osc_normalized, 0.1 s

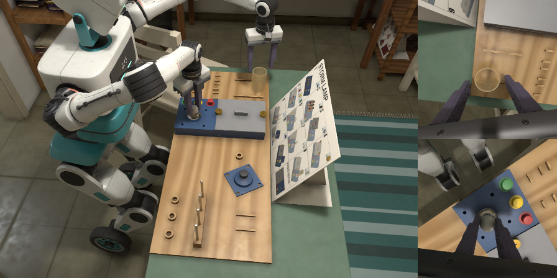R 356 44 95, -1 1 -100, 59 81 0, 31. L 571 297 122, 0 0 -100, -93 -36 0, 75. Base. Camera 604 -866 1049, -13 63 -77, 98 19 -2

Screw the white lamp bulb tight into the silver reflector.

[0.000, 0.000, -0.002, -0.002, 0.001, -0.315, 0.58, 0.000, 0.000, 0.000, 0.000, 0.000, 0.000, -0.16, 0.000, 0.000, 0.000]
